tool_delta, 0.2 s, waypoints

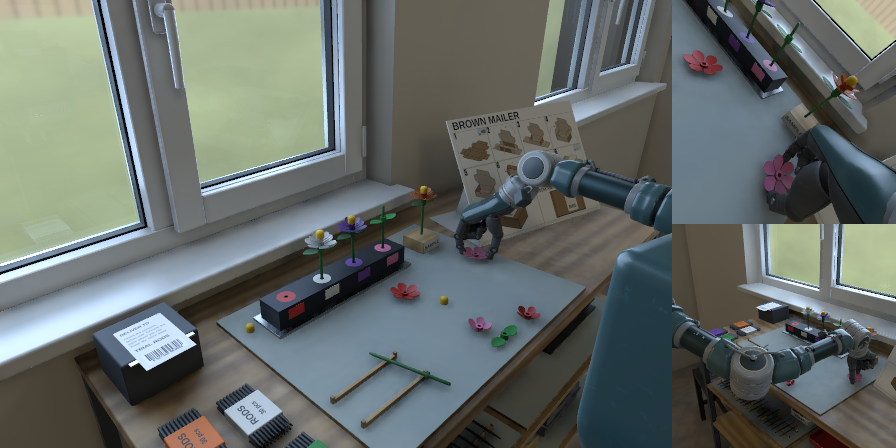R 291 506 926, 0 100 0, -89 0 45, 26, tips 15 19 124, 15 75 125, 7 44 68, -10 40 61, -22 40 55. Base. Camera 1329, -1 42 91, 100 3 0

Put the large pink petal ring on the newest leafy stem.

R500501490500500501485t500505500i501494499m500500498r500501499l500500500 B500500500
